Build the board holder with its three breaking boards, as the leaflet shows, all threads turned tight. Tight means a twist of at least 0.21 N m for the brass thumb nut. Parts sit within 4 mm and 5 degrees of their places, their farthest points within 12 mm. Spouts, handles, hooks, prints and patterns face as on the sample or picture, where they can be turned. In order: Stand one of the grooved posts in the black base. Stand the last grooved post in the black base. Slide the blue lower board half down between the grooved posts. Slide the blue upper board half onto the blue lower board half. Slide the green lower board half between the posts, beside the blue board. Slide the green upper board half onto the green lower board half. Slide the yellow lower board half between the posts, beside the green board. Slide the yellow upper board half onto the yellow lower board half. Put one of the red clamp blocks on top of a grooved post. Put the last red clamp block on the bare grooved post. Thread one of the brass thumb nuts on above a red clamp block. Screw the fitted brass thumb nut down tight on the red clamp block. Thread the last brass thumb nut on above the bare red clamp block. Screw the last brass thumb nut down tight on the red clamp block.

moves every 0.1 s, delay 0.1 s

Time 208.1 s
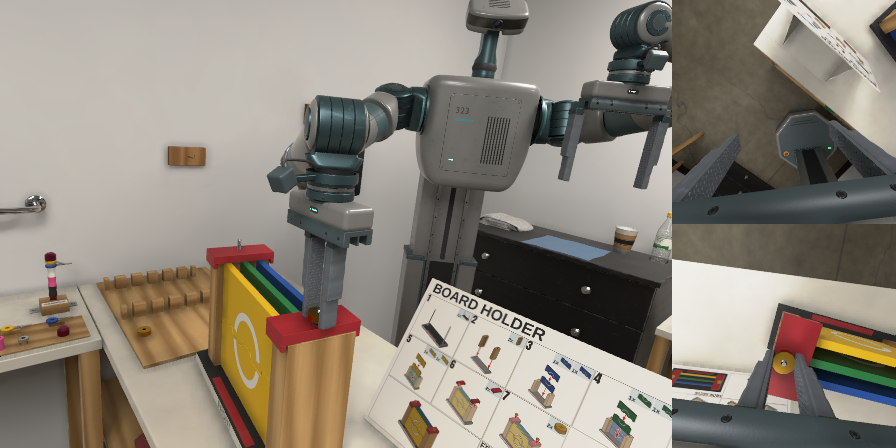C515 R494573383500600500447500585029e484526466 L620521438500600500400500508128e703467451

R501499501500562500500e512505496
R501499501500557500500
R501499501500548500500
R501499501500540500500
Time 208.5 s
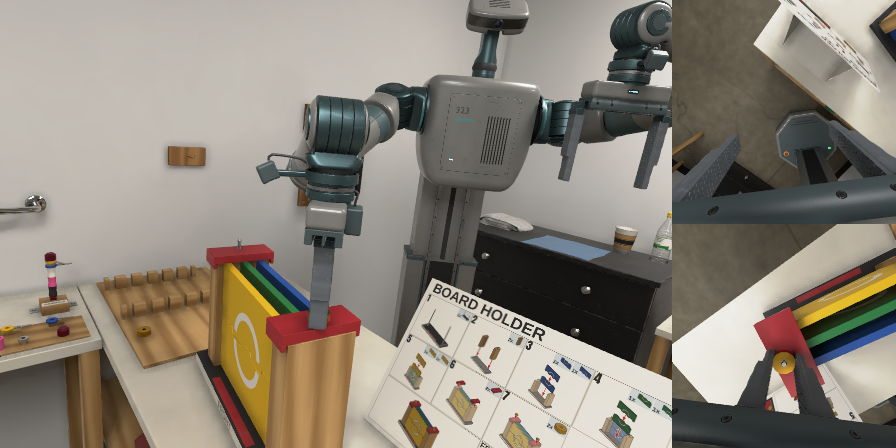C515 R494573383500600500513500599029e487529465 L620521438500600500400500508128e703467451

R501499501500532500500
R501499501500525500500
R501499501500517500500
hold
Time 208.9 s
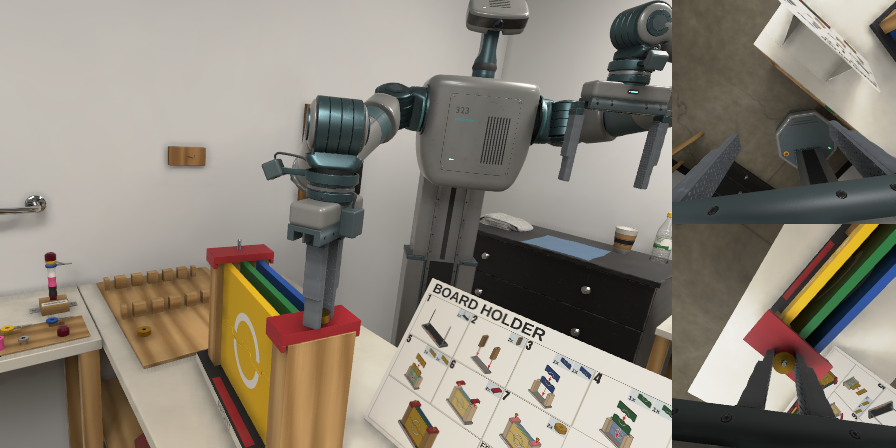C515 R494573383500600500547500589029e489531465 L620521438500600500400500508128e703467451

hold
hold
hold
R501499501500501500513
hold
